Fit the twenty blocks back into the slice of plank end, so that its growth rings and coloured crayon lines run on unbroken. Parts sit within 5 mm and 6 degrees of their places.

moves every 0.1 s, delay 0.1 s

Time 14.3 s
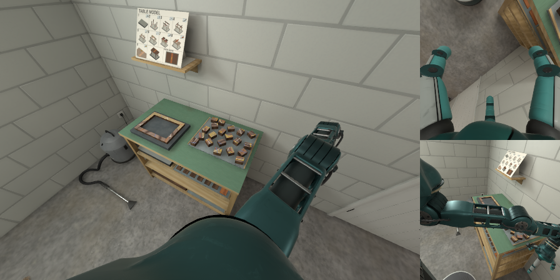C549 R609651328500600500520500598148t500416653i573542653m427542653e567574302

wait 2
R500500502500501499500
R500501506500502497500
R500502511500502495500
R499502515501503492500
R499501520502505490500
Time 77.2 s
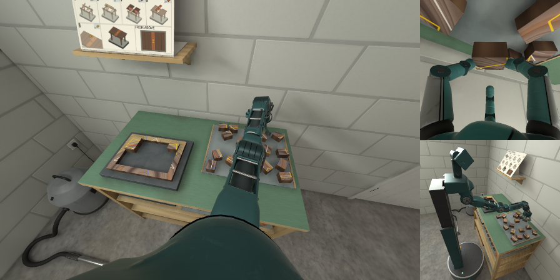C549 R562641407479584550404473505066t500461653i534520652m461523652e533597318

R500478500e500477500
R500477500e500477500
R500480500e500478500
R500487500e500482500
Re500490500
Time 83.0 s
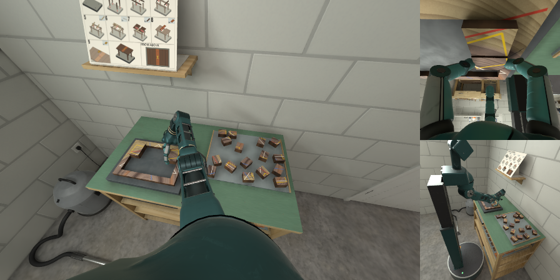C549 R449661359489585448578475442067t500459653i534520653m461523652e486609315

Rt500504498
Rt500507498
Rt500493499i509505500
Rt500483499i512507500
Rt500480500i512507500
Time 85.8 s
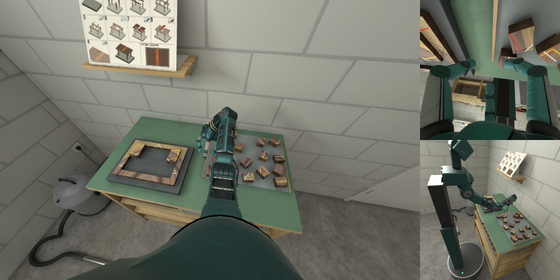C549 R504653361478591463578494438061t500461653i533519653m467519652e519619308

R570499493514506501500
R570499491515507500500
R570500489516508498500
R569502487516509497500
R567504484516511496500
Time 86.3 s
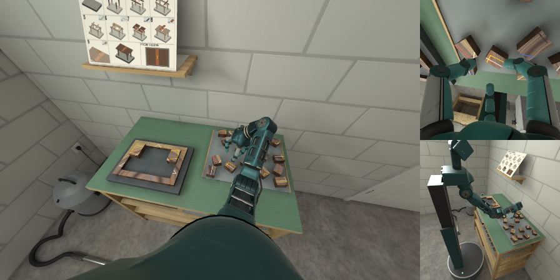C549 R539653358476597492570512430061t500461653i533519653m467519652e536624296

R565507481515513496500
R557509480513512495500
R547511481510511496500
R532514486507509497500
R520516490504506498500
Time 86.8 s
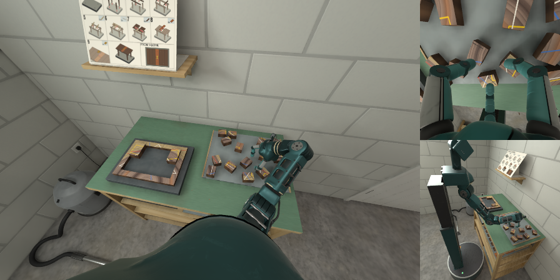C549 R569657349483597519556525421061t500461653i533519653m467519652e544630281

R509515495502503498500
R503511499
R500507500
hold
hold
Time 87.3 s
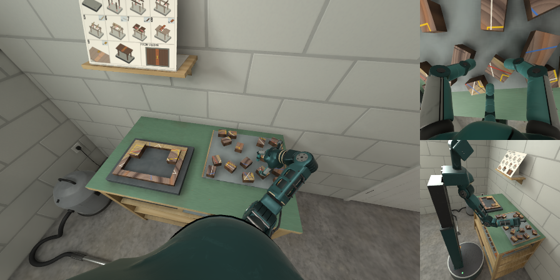C549 R572663347486597522553526420061t500461653i533519653m467519652e543632279

hold
hold
R500506500
R500513500
R500517499499499501500
R500514500
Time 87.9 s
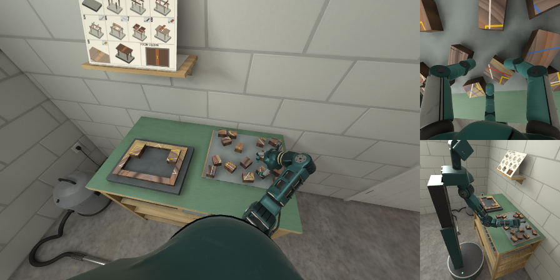C549 R572668347485597521554526420061t500461653i533519653m467519652e542633278

R500510500500500500500
hold
R500502500
hold
hold
